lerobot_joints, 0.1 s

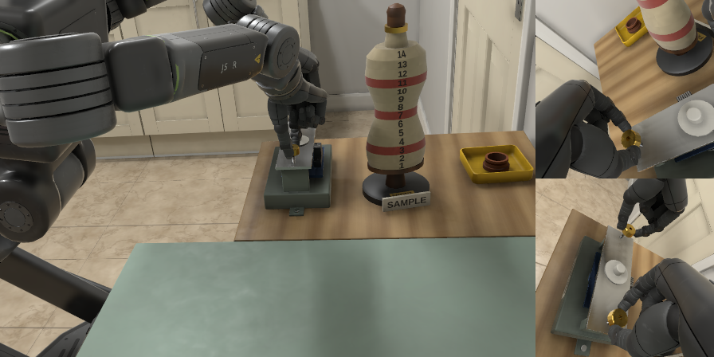R joints 115 45 -108 110 109 -44 -18, 464 -83 112, 0 1 -100, 26 96 0, 8, tips 15 31 124, 16 63 125, 7 45 63, -10 43 56, -22 42 51. L joints 112 32 -101 123 60 -86 99, 466 73 113, 0 0 -100, -100 -8 0, 8, tips 15 -32 124, 16 -64 125, 6 -45 63, -10 -42 56, -22 -42 51. Torso joints 184. Base. Camera 559 -919 518, -15 86 -48, 99 11 -10
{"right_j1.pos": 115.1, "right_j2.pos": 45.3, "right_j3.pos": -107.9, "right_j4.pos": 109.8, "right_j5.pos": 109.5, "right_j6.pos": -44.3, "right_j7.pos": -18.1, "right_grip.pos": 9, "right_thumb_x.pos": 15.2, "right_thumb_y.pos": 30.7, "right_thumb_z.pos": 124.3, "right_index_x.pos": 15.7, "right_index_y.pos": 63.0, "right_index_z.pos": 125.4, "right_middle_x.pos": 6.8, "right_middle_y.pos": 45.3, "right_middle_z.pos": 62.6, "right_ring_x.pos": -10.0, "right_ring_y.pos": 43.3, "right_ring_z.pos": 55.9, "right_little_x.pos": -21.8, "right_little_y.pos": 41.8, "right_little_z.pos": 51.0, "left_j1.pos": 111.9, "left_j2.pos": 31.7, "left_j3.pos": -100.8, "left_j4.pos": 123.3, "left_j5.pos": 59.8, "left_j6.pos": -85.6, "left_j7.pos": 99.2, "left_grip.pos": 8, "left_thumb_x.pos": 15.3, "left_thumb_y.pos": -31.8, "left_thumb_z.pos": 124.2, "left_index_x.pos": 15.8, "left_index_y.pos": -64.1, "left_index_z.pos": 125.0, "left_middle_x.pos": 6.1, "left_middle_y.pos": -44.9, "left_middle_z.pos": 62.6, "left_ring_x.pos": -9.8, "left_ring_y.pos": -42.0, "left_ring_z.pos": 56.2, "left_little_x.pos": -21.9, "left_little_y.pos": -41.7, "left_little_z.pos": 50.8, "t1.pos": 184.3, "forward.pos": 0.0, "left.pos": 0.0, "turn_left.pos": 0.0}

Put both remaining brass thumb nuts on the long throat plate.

{"right_j1.pos": 115.1, "right_j2.pos": 44.9, "right_j3.pos": -108.1, "right_j4.pos": 109.5, "right_j5.pos": 109.2, "right_j6.pos": -44.7, "right_j7.pos": -17.9, "right_grip.pos": 0, "right_thumb_x.pos": 16.6, "right_thumb_y.pos": 42.6, "right_thumb_z.pos": 120.7, "right_index_x.pos": 17.1, "right_index_y.pos": 51.8, "right_index_z.pos": 121.8, "right_middle_x.pos": 6.8, "right_middle_y.pos": 44.8, "right_middle_z.pos": 62.8, "right_ring_x.pos": -10.4, "right_ring_y.pos": 42.8, "right_ring_z.pos": 56.0, "right_little_x.pos": -21.2, "right_little_y.pos": 41.1, "right_little_z.pos": 51.1, "left_j1.pos": 111.5, "left_j2.pos": 32.1, "left_j3.pos": -100.9, "left_j4.pos": 124.0, "left_j5.pos": 59.0, "left_j6.pos": -85.4, "left_j7.pos": 99.8, "left_grip.pos": 0, "left_thumb_x.pos": 16.1, "left_thumb_y.pos": -43.0, "left_thumb_z.pos": 120.5, "left_index_x.pos": 16.4, "left_index_y.pos": -53.4, "left_index_z.pos": 121.7, "left_middle_x.pos": 6.1, "left_middle_y.pos": -44.4, "left_middle_z.pos": 62.9, "left_ring_x.pos": -10.0, "left_ring_y.pos": -41.3, "left_ring_z.pos": 56.9, "left_little_x.pos": -21.5, "left_little_y.pos": -41.7, "left_little_z.pos": 50.7, "t1.pos": 184.3, "forward.pos": 0.0, "left.pos": 0.0, "turn_left.pos": 0.0}
